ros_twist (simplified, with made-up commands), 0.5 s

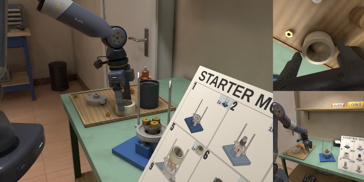R 462 162 44, 14 -2 -99, 14 99 0, 79. Camera 577 -656 394, -9 93 -35, 100 9 -1

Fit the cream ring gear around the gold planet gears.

twist: {linear: {x: 0.000, y: -0.001, z: -0.007}, angular: {x: 0.01, y: 0.00, z: -0.02}}
gripper: {position: 0.039}
